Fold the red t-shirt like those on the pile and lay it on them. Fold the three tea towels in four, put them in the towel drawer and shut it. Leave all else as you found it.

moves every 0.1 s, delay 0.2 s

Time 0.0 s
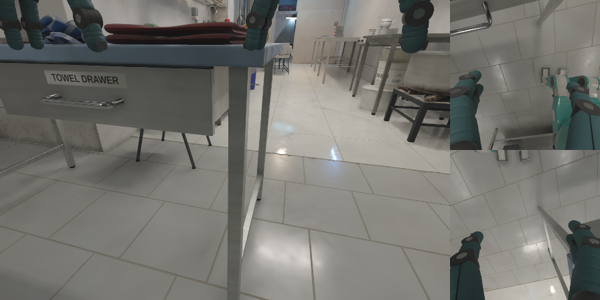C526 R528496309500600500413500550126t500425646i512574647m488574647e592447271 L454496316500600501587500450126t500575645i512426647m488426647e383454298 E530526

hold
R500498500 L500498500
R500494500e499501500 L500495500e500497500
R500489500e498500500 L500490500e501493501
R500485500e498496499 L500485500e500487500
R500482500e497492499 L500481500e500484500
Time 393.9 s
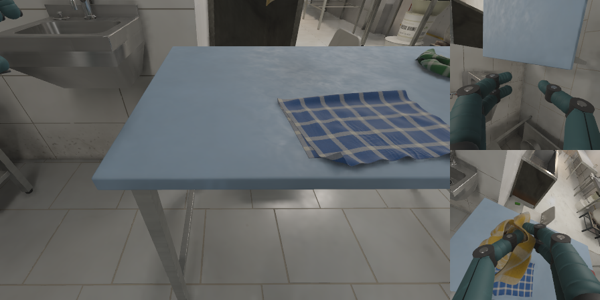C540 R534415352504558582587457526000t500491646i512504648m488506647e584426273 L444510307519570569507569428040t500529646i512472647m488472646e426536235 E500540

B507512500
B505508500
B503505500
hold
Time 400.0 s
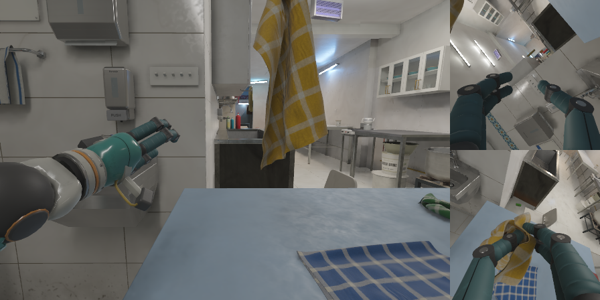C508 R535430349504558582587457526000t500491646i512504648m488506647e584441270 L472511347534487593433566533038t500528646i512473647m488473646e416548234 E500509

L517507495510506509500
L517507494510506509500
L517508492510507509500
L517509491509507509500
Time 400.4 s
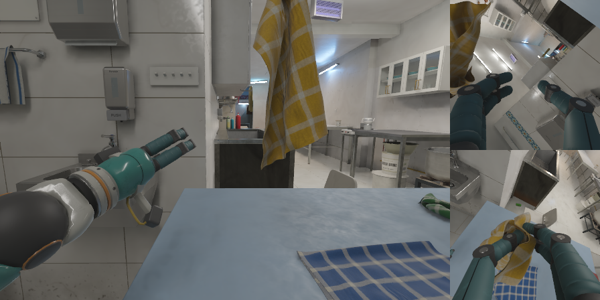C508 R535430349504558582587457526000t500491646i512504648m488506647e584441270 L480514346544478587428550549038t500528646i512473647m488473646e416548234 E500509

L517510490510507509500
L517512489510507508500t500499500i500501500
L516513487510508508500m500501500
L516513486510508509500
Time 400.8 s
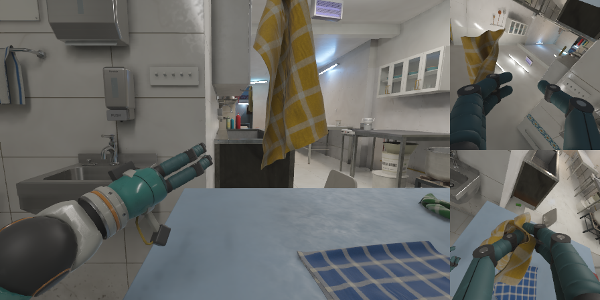C508 R534430349504558582587457526000t500491646i512504648m488506647e584441270 L488518341557473578429531563038t500528646i512473647m488473646e416548233 E500509

L515514485509508508500
L515516484509509508500
L515517482510509508500
L513516482509508507500
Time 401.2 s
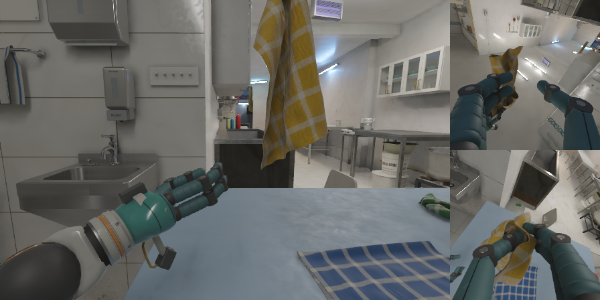C508 R534430349504558582587457526000t500491646i512504648m488506647e584441270 L495524334569470566434513574036t500527646i512474647m488474646e416548232 E500509

L508511489505505504500
L502503497
hold
hold
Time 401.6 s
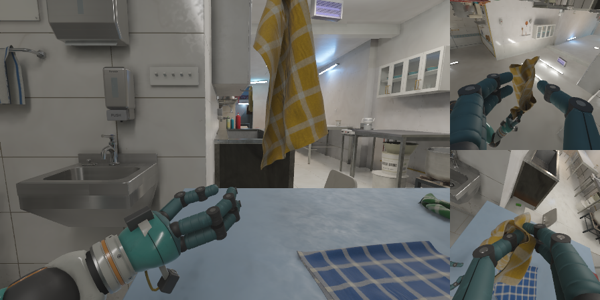C508 R534430349504558582587457526000t500491646i512504648m488506647e584441270 L500530328577470556441499581036t500527646i512474647m488474646e416548232 E500509

L505500511502502498500
L510500521503504496500t500501500i500499500m500499500
L512499525503505495500
L512500525503504494500
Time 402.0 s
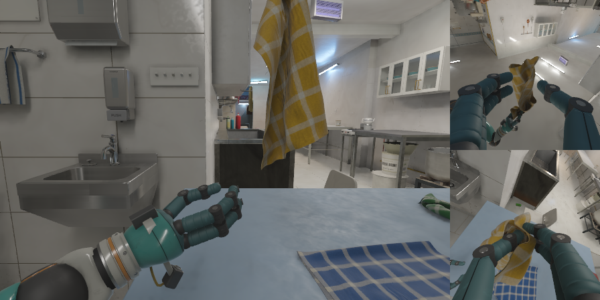C508 R534430349504558582587457526000t500491646i512504648m488506647e584441270 L502529333578466553444499583036t500527646i512474647m488474646e421548236 E500509

L512500524503504494500i500499500m500499500
L512500524503504495500t500501500i500499500m500499500
L511499525503504495500
L512500523503504495500
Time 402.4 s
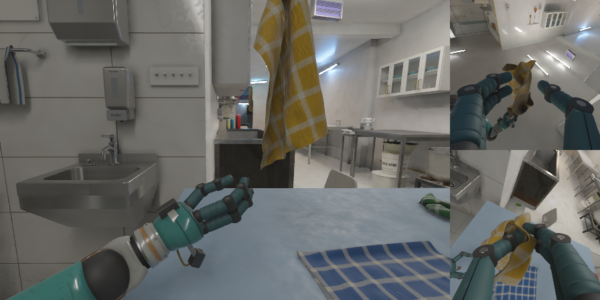C508 R534430349504558582587457526000t500491646i512504648m488506647e584441270 L507529342578458546449499586038t500528646i512473647m488473646e431545245 E500509

L513497515
L514494508
L513493505
L513491505500500500500
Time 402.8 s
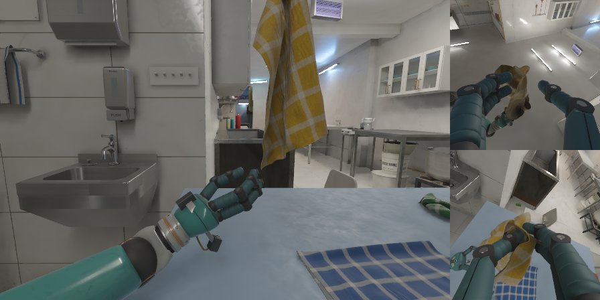C508 R535430349504558582587457526000t500491646i512504648m488506647e584441270 L512527350577451541453499588039t500529646i512472647m488472646e444535257 E500509

L513492505
L513493504
L509495502
hold
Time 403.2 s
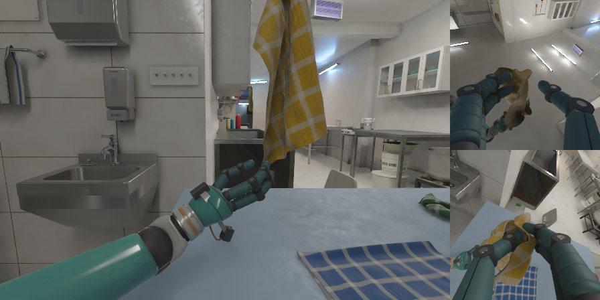C508 R534430349504558582587457526000t500491646i512504648m488506647e584441270 L518524352577451541453499588039t500529646i512472647m488472646e448532260 E500509

hold
hold
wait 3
L500500501t500499500i500501500m500501500
L503498503
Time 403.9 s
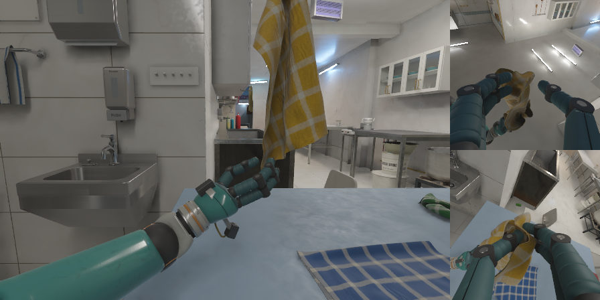C508 R535430349504558582587457526000t500491646i512504648m488506647e584441270 L520523352577452541453499588039t500529646i512472647m488472646e450531261 E500509

L506495505
L507493506t500496499i500504499m500503499
L506494505t500499500i500501500m500501500
L504497503
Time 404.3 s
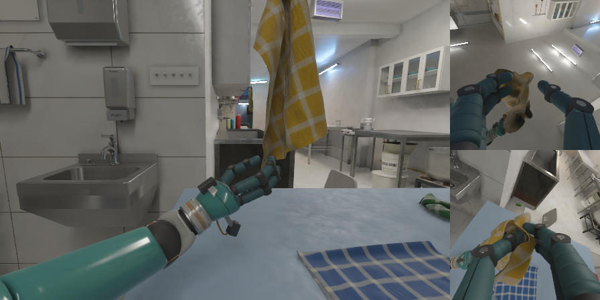C508 R535430349504558582587457526000t500491646i512504648m488506647e584441270 L521522354577452541453499588038t500528646i512473647m488473646e451529262 E500509

hold
hold
hold
hold
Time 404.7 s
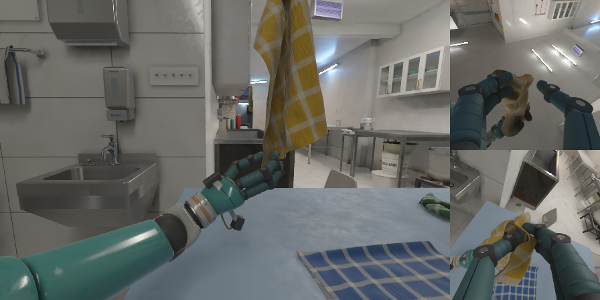C508 R535430349504558582587457526000t500491646i512504648m488506647e584441270 L522520355577451541453499588036t500527645i512474647m488474646e453526264 E500509

hold
L499501500
L499502501
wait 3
Lt500495500i500505500m500505500
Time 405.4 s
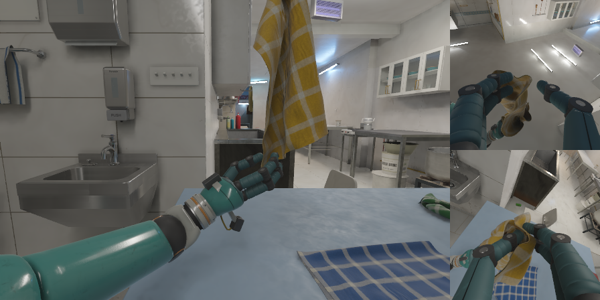C508 R534430349504558582587457526000t500491646i512504648m488506647e584441270 L522521355577452541453499588036t500527645i512474647m488474646e454526264 E500509

hold
Lt500495500i500505500
Lt500495500i500505500m500505500
Lt500495500i500505500
Lt500495500i500505500m500504500
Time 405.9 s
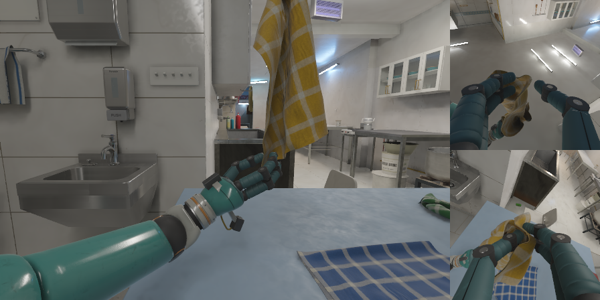C508 R534430349504558582587457526000t500491646i512504648m488506647e584441270 L522521355577452541453499588027t500522645i512479647m488478646e454526264 E500509

Lt500495500i500505500m500505500
Lt500495500i500505500
Lt500495500i500505500m500505500
Lt500495500i500505500m500505500
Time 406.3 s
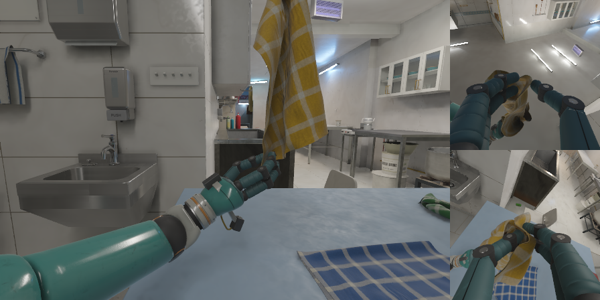C508 R534430349504558582587457526000t500491646i512504648m488506647e584441270 L522521355577452541453499588016t500516645i512484647m488483646e454526264 E500509

Lt500495500i500506500m500505500
Lt500495500i500506500m500505500
Lt500495500i500506500m500505500
Lt500495500i500506500m500505500
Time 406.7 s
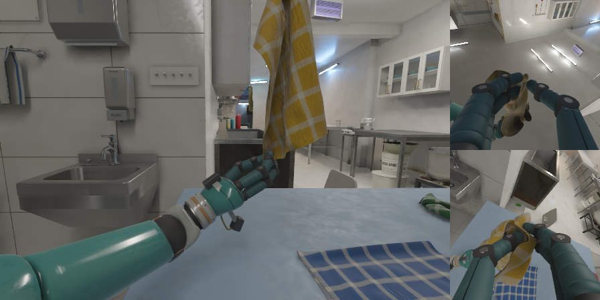C508 R535430349504558582587457526000t500491646i512504648m488506647e584441270 L522521355577452541453499588002t500510645i512491647m488489647e454526264 E500509

Lt500495500i500506500m500505500
Lt500494500m500505500
Lt500498499m500506499
Lt500492497i500508497m500506498
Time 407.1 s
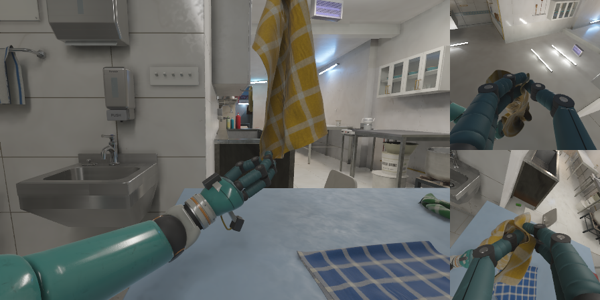C508 R534430349504558582587457526000t500491646i512504648m488506647e584441270 L522521355577452541453499588000t500506646i512495648m488493647e454526264 E500509

Lt500482491i500515493m500514494
Lt500474484i500521488m500520489
Lt500472483i500523487m500522488
hold
hold
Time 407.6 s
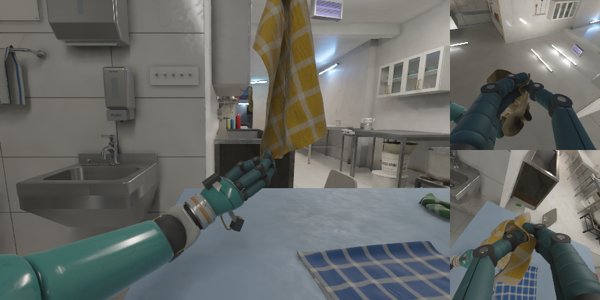C508 R534430349504558582587457526000t500491646i512504648m488506647e584441270 L522521355577452541453499588000t500504646i512497648m488495647e454526264 E500509

hold
hold
R503502499 L494496498497498498500
R505504497501499500500 L488492497494496496500
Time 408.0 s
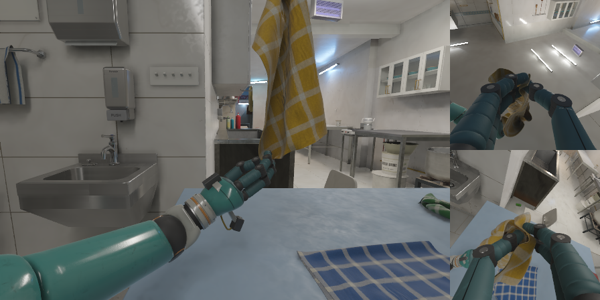C508 R534430349504558582587457526000t500491646i512504648m488506647e584441270 L522521355577452541453499588000t500504646i512497648m488495647e454526264 E500509

R505508498 L485491496492496495500
R505510500500498501500 L486489496492497494500
R506512501 L486490496492497494500
R506513501 L487490497492497494500
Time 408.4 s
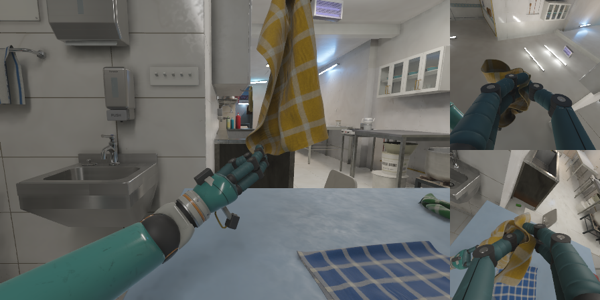C508 R536432349503557582586457527000t500491646i512504648m488506647e587443270 L517517354572451549449510585000t500504646i512497648m488495647e447534258 E500509

R505512501500499500500 L487490497491497493500
R505512501500498501500 L487489496491498492500
R504511501 L488489496492498492500t500475484
R504511501499499500500 L489489497492498493500
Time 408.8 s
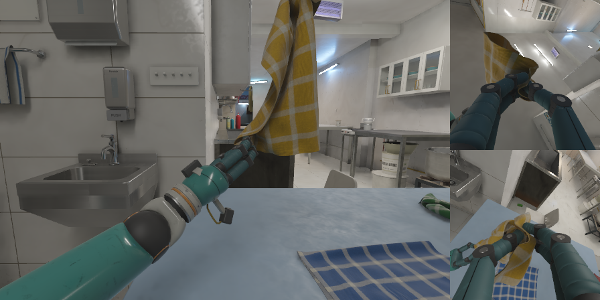C508 R539438349501557582586458529000t500491646i512504648m488506647e591447270 L511513353565452559447527581000t500503646i512497648m488495647e442540252 E500509

R504511501499499500500 L488489497491499493500
R504512501500498501500 L488488497491499492500
R504512501 L489488497491500492500
R504512501500499500500 L490488497491500492500
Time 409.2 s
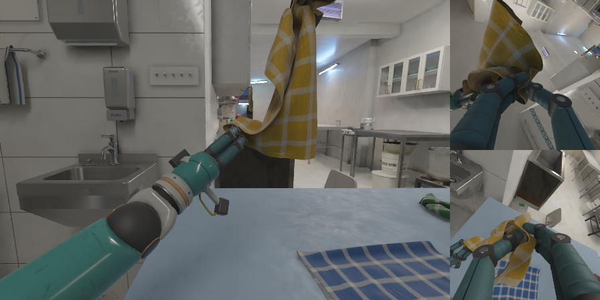C508 R540443350498558582586459531000t500491646i512504648m488506647e594450270 L506508352558453566449543575000t500503646i512497648m488496647e438544247 E500509

R503511500500499500500 L490488497491500492500
R503511500499499501500 L489487497491500491500
R503510501499498501500 L490487497491500491500
R503511501 L491487497491501492500
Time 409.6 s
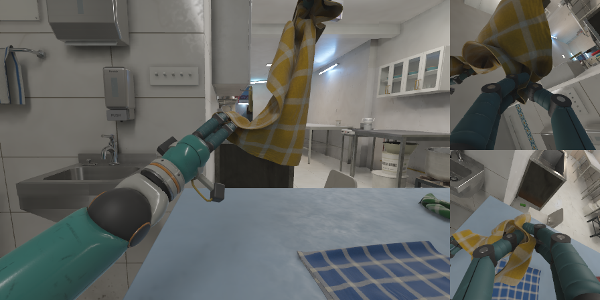C508 R542449350496558582586460532000t500491646i512504648m488506647e599455269 L500502350552456573457561567000t500502645i512499647m488496647e435546244 E500509

R503512501500499500500e508505497 L491486498491501492500
R502511501500499501500 L491486498491501492500
R502511500500499501500 L491486497490501492500
R502510500500498500500 L491486497490502492500
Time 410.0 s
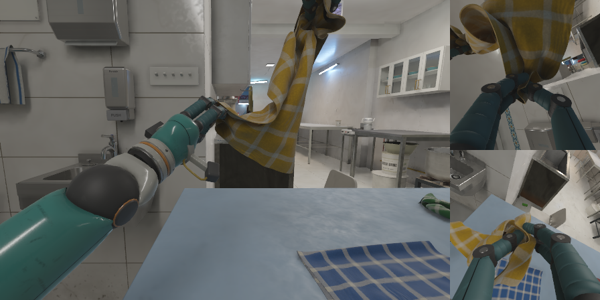C508 R543453350494558581585460534000t500491646i512504648m488506647e601457269 L497497349548460578465573559000t500502645i512498647m488496647e433546243 E500509

R502510501500498500500 L492485497491502492500
R502511501 L492485498490502492500
R501510501500499501500 L492486498490502493500
R501511501 L491486498490501493500
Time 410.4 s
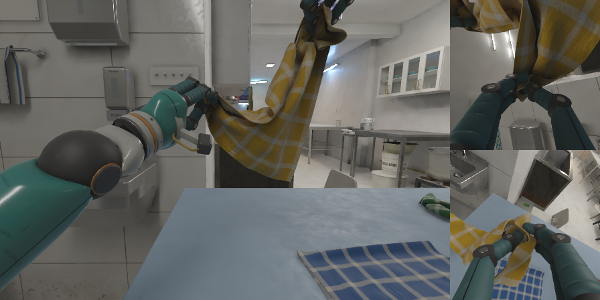C508 R544458351492558581585461536000t500491646i512504648m488506647e603460268 L493490348546466582476584548000t500502645i512498648m488496647e431546244 E500509

R501510500500499500500 L493484498490502492500
R501510500500498500500 L494484498490502493500
R500511501499498501500 L493482498490502493500
R500510500 L494483497490502493500
